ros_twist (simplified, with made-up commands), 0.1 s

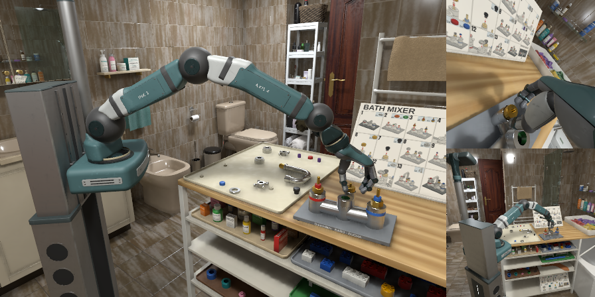R 778 -173 970, 0 0 -100, 97 -25 0, 31, tips 12 24 125, 24 69 126, 7 69 125. Base. Camera 358 -923 1359, 6 95 -31, 100 -8 -4

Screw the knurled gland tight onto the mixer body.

twist: {linear: {x: -0.019, y: 0.020, z: -0.004}, angular: {x: -0.27, y: 0.09, z: 0.44}}
gripper: {position: 0.032}
thumb: {thumb_x: 0.018, thumb_y: -0.004, thumb_z: -0.005}
index: {index_x: 0.000, index_y: 0.000, index_z: 0.000}
middle: {middle_x: 0.000, middle_y: 0.000, middle_z: 0.000}
cmd_vel: {linear: {x: 0.000, y: 0.000}, angular: {z: 0.00}}
